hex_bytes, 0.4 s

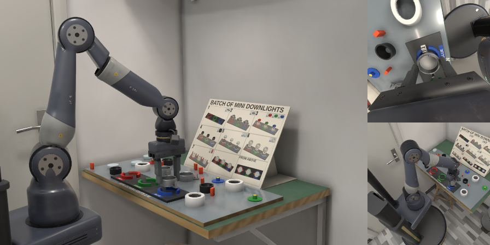R -61 385 1314, 0 100 0, -80 0 -60, 57. Base. Camera 453, 0 16 99, 100 3 0

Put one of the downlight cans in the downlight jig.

80A7F98C880080080092F800800800
